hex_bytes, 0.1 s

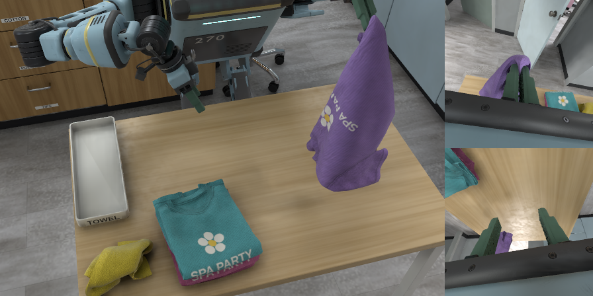R -56 836 903, 45 89 -5, -21 16 96, 60. L 299 552 823, 21 42 -88, -97 0 -24, 4. Base. Camera 1828, 1 75 66, 100 -1 0

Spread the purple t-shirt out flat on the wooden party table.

800800800800800800749800800800800800800FC180A80B804
